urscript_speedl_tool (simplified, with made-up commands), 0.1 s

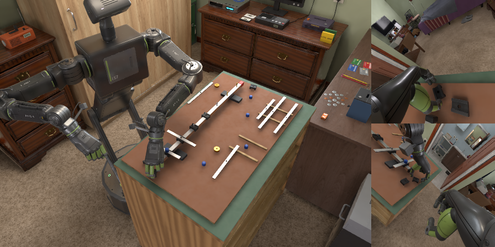R -383 914 757, 0 100 1, 89 0 -46, 15, tips 18 26 107, 17 68 107, 6 43 74, -10 40 66, -21 39 60. L -167 1020 768, 0 100 0, 11 0 99, 48, tips 15 -16 124, 24 -78 125, 6 -78 125, -10 -40 66, -21 -39 59. Base. Camera 1926, -2 70 72, 100 3 0

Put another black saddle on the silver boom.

right: speedl(in_tool([0.000, 0.000, 0.000, 0.00, 0.00, 0.00]), a=5)
right: rq_move(215)
right: set_thumb([0.000, 0.000, 0.000])
right: set_index([0.000, 0.000, 0.000])
right: set_middle([0.000, 0.000, 0.000])
right: set_ring([0.000, 0.000, 0.000])
right: set_little([0.000, 0.000, 0.000])
left: speedl(in_tool([0.006, 0.007, 0.045, 0.00, 0.00, 0.00]), a=5)
left: rq_move(150)
left: set_thumb([0.000, -0.012, 0.000])
left: set_index([0.000, 0.011, 0.000])
left: set_middle([0.000, 0.012, 0.000])
left: set_ring([0.000, 0.000, 0.000])
left: set_little([0.000, 0.000, 0.000])
set_base([0.000, 0.000, 0.00])
